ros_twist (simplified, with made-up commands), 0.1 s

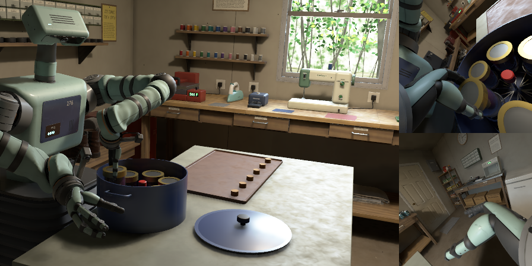R 555 -426 208, 92 18 -34, 19 -98 0, 81, tips 13 -10 103, 20 86 105, 5 88 105. L 303 -9 151, 0 0 -100, 58 -81 0, 66, tips 12 -1 106, 20 -80 107, 5 -78 105. Base. Camera 979 -1097 571, -34 91 -23, 93 35 5

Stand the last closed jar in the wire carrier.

right_twist: {linear: {x: 0.000, y: 0.000, z: 0.000}, angular: {x: 0.00, y: 0.00, z: 0.00}}
right_gripper: {position: 0.081}
right_thumb: {thumb_x: 0.000, thumb_y: 0.000, thumb_z: 0.000}
right_index: {index_x: 0.000, index_y: 0.000, index_z: 0.000}
right_middle: {middle_x: 0.000, middle_y: 0.000, middle_z: 0.000}
left_twist: {linear: {x: -0.008, y: -0.002, z: -0.099}, angular: {x: 0.00, y: 0.00, z: 0.00}}
left_gripper: {position: 0.051}
left_thumb: {thumb_x: 0.000, thumb_y: 0.000, thumb_z: 0.000}
left_index: {index_x: 0.000, index_y: 0.000, index_z: 0.000}
left_middle: {middle_x: 0.000, middle_y: 0.000, middle_z: 0.000}
cmd_vel: {linear: {x: 0.000, y: 0.000}, angular: {z: 0.00}}
